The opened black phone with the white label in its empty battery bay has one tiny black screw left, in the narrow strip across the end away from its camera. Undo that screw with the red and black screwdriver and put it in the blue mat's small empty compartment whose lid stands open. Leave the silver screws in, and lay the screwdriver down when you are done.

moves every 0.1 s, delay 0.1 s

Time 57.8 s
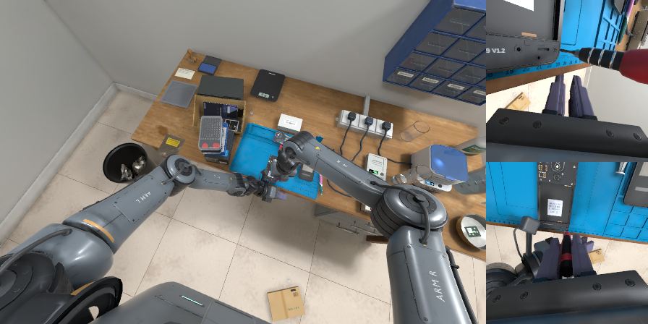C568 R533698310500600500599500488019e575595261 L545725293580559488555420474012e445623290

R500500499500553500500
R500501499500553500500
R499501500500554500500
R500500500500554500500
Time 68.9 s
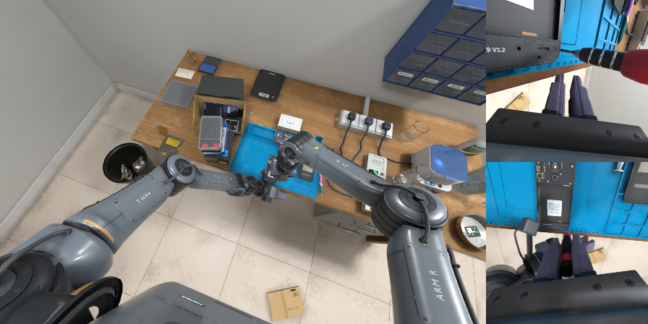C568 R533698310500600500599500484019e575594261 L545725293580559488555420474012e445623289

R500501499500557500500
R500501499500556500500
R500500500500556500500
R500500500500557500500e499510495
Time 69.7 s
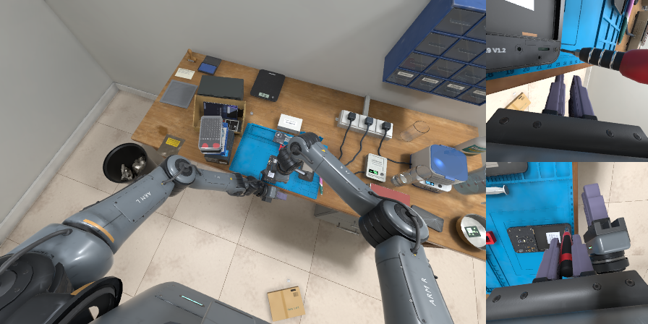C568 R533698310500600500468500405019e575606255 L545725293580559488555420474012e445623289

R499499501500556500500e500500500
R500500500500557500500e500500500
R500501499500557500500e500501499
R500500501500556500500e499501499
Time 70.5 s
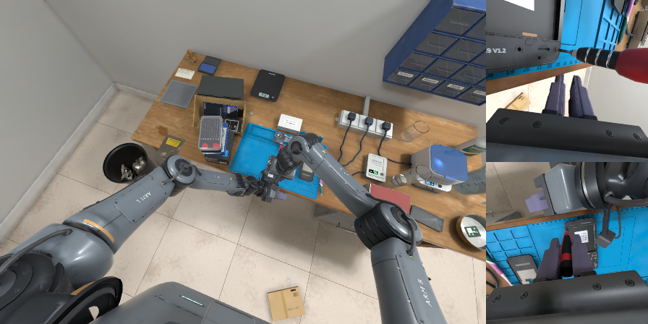C568 R533699310500600500407500538019e574609254 L545726293580559488555420474012e445623289

hold
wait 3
R500501500
R500502499
R500504498500498500500
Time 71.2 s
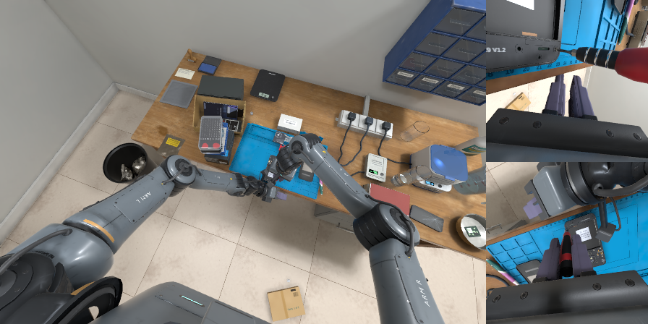C568 R533699310500600500412500548019e574610254 L545725293580559488555420474012e445623289

R500504498500485500500e503496501
R500504498500470500500e504492504
R500504498500464500500
R500504498500462500500
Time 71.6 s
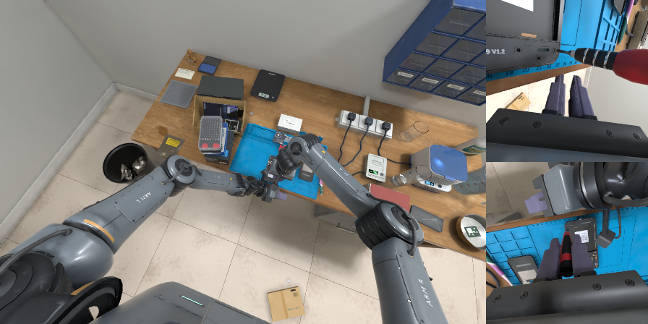C568 R533699310500600500404500526019e575608254 L545725293580559488554420474012e445623289

R500504498500462500500
R500504498499462500500
R500504498499462500500
R500504498500465500500
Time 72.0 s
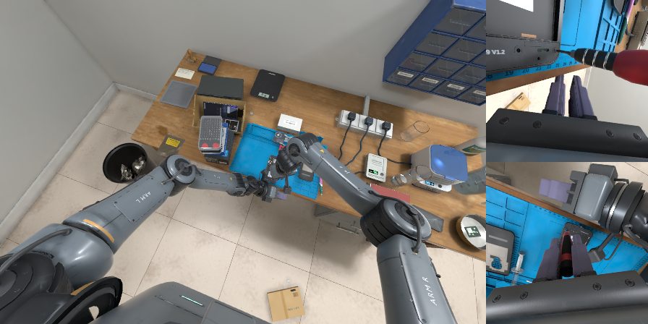C568 R533699310500600500405500470019e575605256 L545725293580559488555420474012e444623290

R500504497500478500500
hold
R500504498
hold
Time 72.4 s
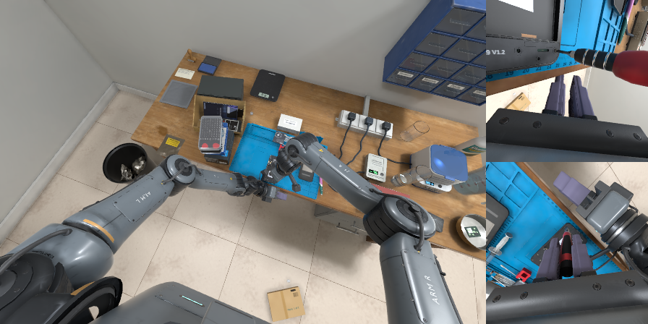C568 R533699310500600501419500441019e576603257 L545725293580559488555420474012e444623289

R500504498499497500500
R500504498500483500500
R501504498500470500500e501491504
R501504498500464500500
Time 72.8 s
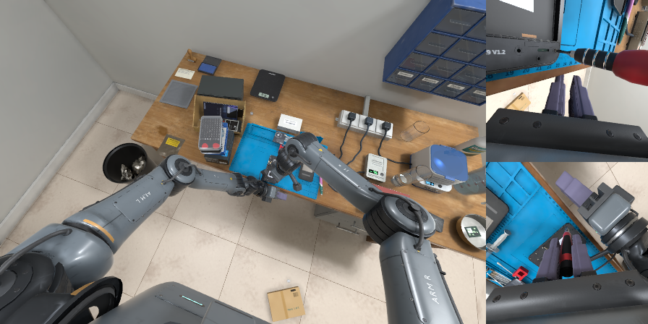C568 R533699310500600500426500432019e576602257 L545725293580559488555420474012e444623289

R500504498499462500500
R500504498499462500500
R500504498500462500500
R500504497500462500500
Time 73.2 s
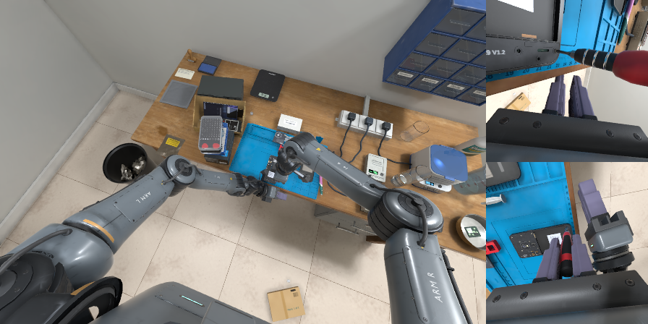C568 R533699310500600500473500404019e576597260 L545725293580559488555420474012e445623289

R500504498500465499500
R500504498500478499500
hold
R501504498499498500500
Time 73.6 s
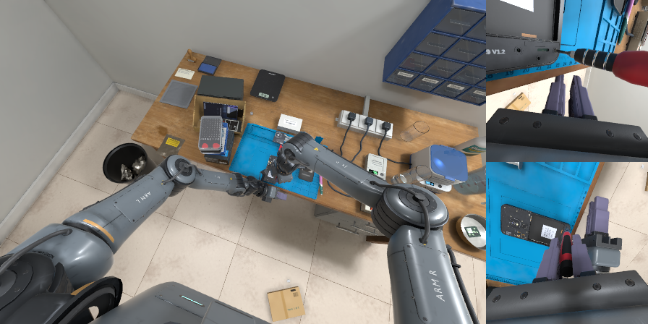C568 R533699310500600500519500402019e575594261 L545725293580559488555420474012e445623289

hold
hold
R500504497500500500500
hold
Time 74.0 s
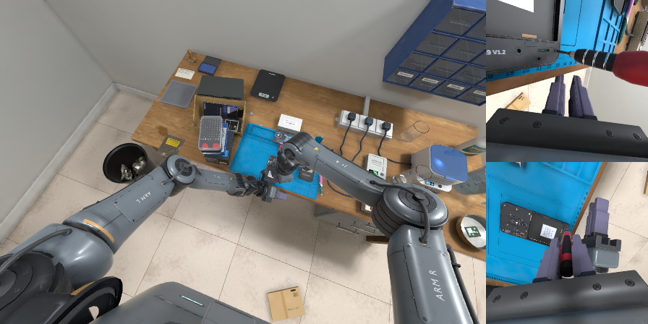C568 R533699310500600500521500402019e575594261 L545725293580559488555420474012e445623289

hold
hold
R501504498499484500500
R501504498499468500500e496490506
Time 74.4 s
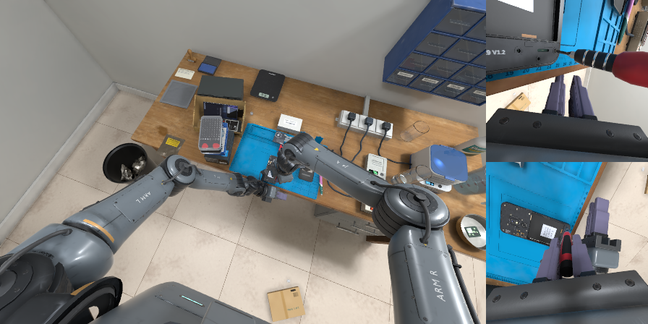C568 R533699310500600501521501402019e576594261 L545725293580559488555420474012e445623289

R500504498500463500500
R500504498500462499500
R500504498500462499500
R501504498500462500500
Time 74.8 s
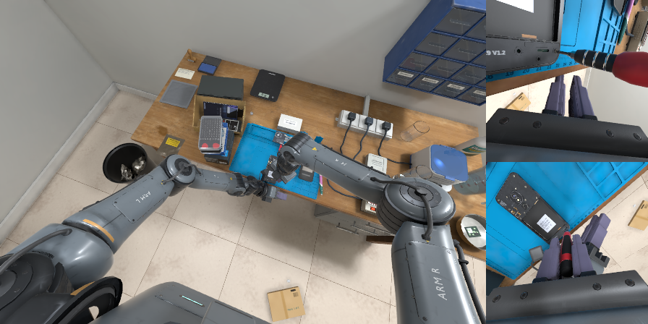C568 R533698310500600500566500425019e574589263 L545725293580559488555420474012e444623290

R501504498500462500500
R500504499500465499500
R500504499500478499500
hold
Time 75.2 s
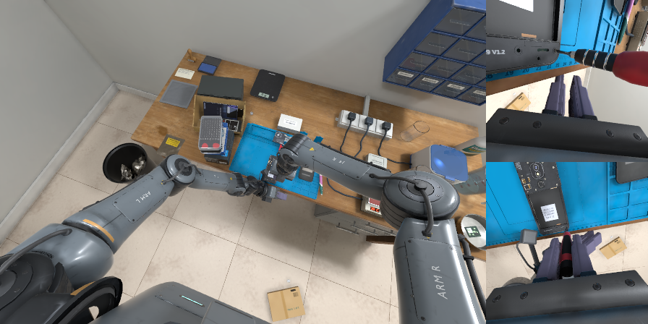C568 R533698310500600500596500471019e573585265 L545725293580559488555420474012e444623290

hold
hold
hold
hold
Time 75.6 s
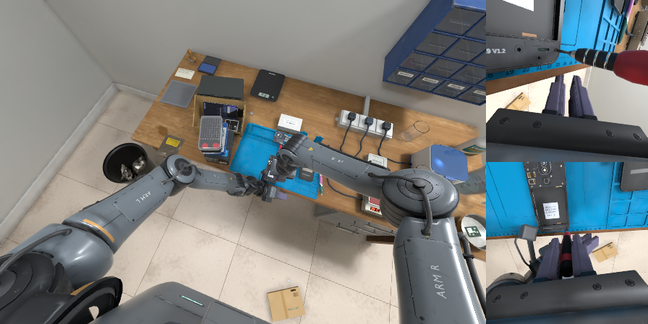C568 R533698310500600500597500478019e572584266 L545725293580559488555420474012e444623290

hold
R501504499500484500500
R500504499500468500500e493490505
R500504499500463500500
R500504499500462499500e495496502
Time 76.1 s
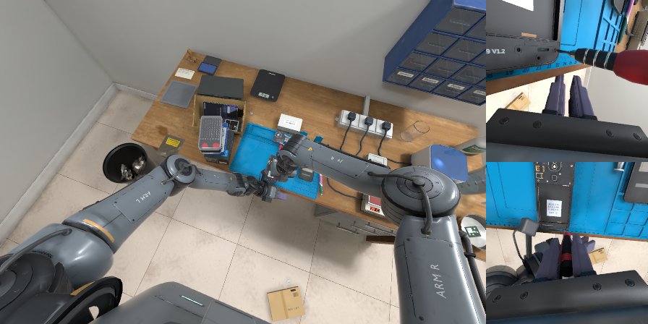C568 R533698310500600500600500501019e571582267 L545725293580559488554420474012e444623290

R500504499500462499500e497499500
R500504499500462500500e498500500
R500504499500462500500e500502499
R500504499500465500500e500503499
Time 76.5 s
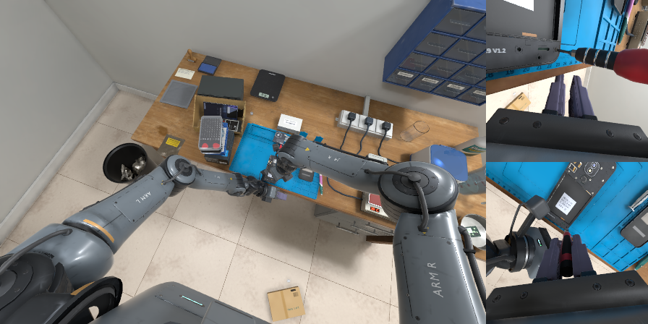C568 R533699310500600500584500555019e569580268 L545725293580559488555420474012e445623289

R500504499500478500500e500502499
Re500502499
hold
hold
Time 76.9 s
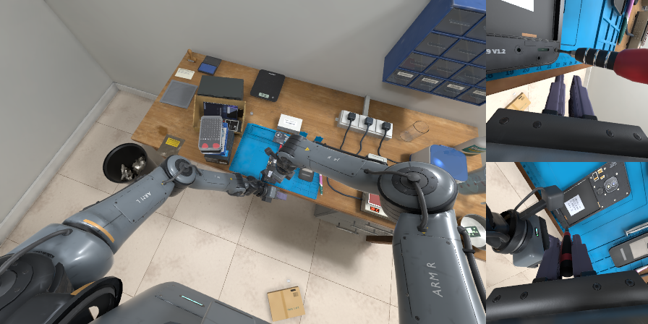C568 R533699310500600500561500579019e569580268 L545726293580559488555420474012e445623289

hold
hold
hold
R500504498500483500500e502504498
R500504498500468500500e499500500
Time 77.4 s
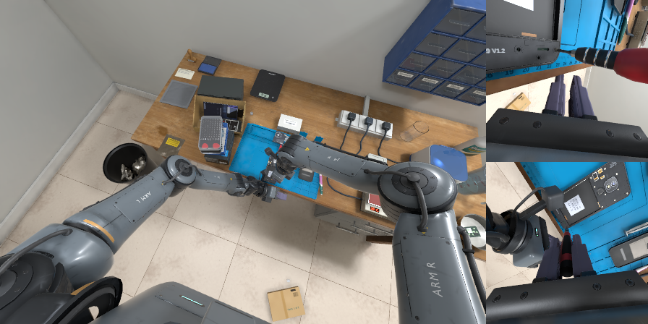C568 R533699310500600500558500581019e569580268 L545726293580559488554420474012e445623289

R500504498500463500500e499500500
R500504499500462500500e500502499
R500504499500462500500e500503499
R500504498500462500500e498500501
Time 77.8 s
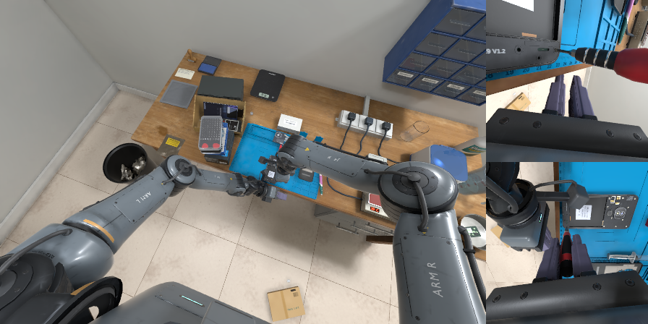C568 R533699310500600500506500600019e569580268 L545725293580559488555420474012e445623289

R500504498500462500500
R500504498500465500500
R500504499500478500500
hold
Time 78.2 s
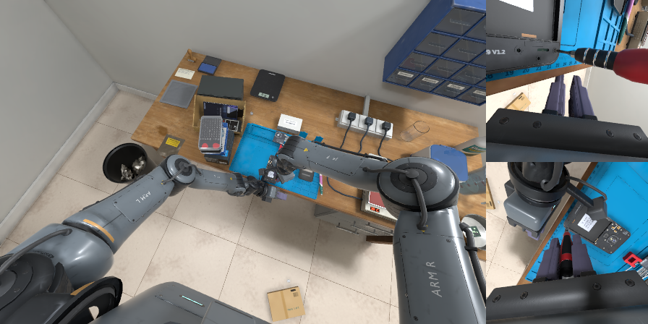C568 R533698310500600500456500590019e568577269 L545725293580559488555420474012e444623290

hold
hold
hold
hold
hold
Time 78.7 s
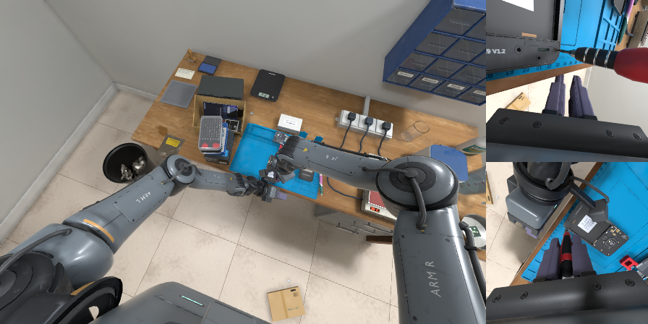C568 R533698310500600500453500589019e567577269 L545725293580559488555420474012e445623290

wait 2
R500502499
R500500500500502500500
R500499500500512500500
R499498500500525500500
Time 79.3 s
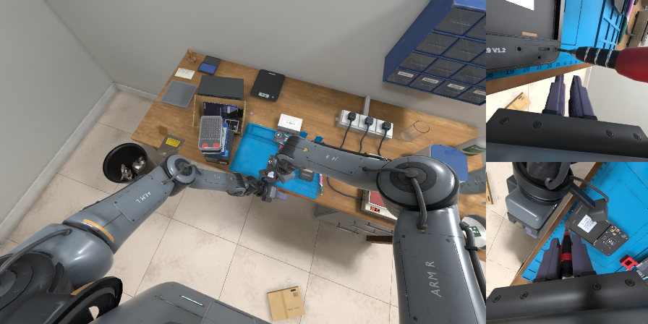C568 R533698310500600500455500589019e567577269 L545725293580559488555420474012e445623290

R500498500500538500500
R500500500500548500500
R500500500500552500500
R501500500500553500500
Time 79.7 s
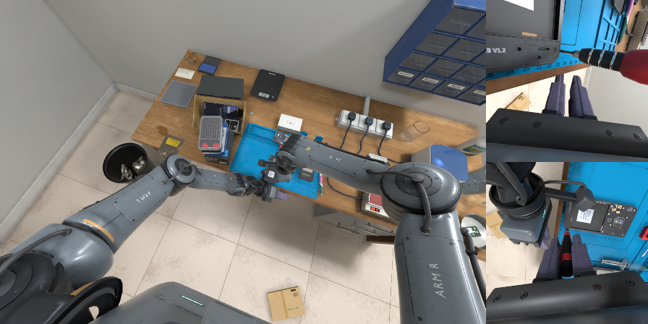C568 R533698310500600500508500600019e571581267 L545725293580559488555420474012e444623290

R501500500500553500500
R500501500500553500500
R500500500500552500500
R500500500500552500500
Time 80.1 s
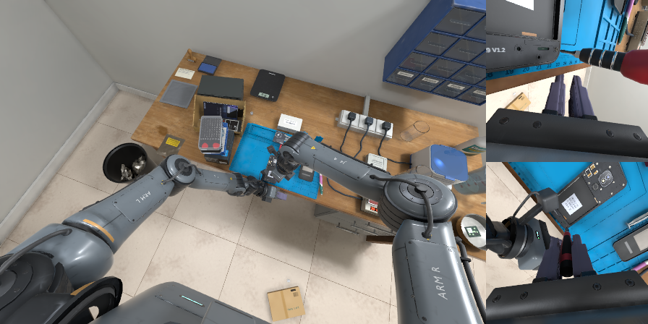C568 R533698310500600500578500563019e574588264 L545725293580559488555420474012e444623290

R500500500500553500500
R500501499500553500500
R501500500500553500500
R500500500499553500500
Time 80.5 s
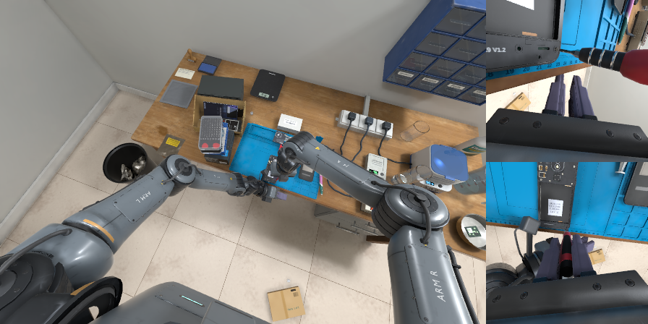C568 R533698310500600500599500487019e576595260 L545725293580559488555420474012e445623290

R500500500499553500500
R499500500500553500500
R500500499500553500500
R500500499500553500500e499510495
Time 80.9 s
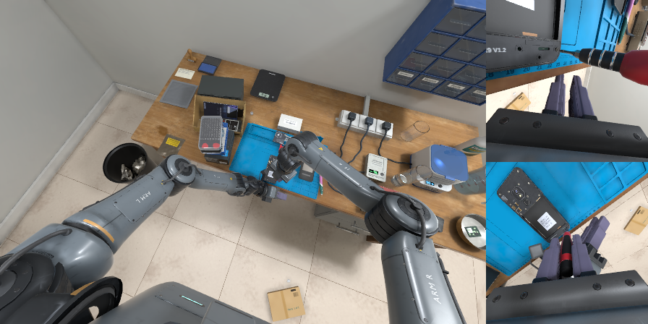C568 R533698310500600500559500419019e576602258 L545725293580559488555420474012e445623290

R500500500500553499500
R500500501500553500500
R500501500500552500500e499503498
R500501500500553500500e500497502
